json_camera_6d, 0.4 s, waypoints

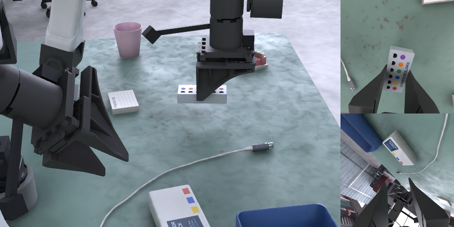R -77 61 677, 74 35 58, -68 45 59, 45. L 56 -43 998, 2 88 48, 7 -48 87, 39. Camera 1359, -3 -88 -48
{"right": {"position": [-0.077, 0.061, 0.677], "rotation": [0.052, 0.824, -0.565, -0.676, 0.445, 0.588], "gripper": 0.045}, "left": {"position": [0.056, -0.043, 0.998], "rotation": [-0.997, -0.016, 0.077, 0.075, -0.481, 0.874], "gripper": 0.039}}

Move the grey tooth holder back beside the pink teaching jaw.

{"right": {"position": [-0.076, 0.061, 0.677], "rotation": [0.051, 0.824, -0.565, -0.675, 0.445, 0.588], "gripper": 0.045}, "left": {"position": [0.110, -0.067, 1.041], "rotation": [-0.808, -0.263, 0.527, 0.589, -0.400, 0.703], "gripper": 0.029}}
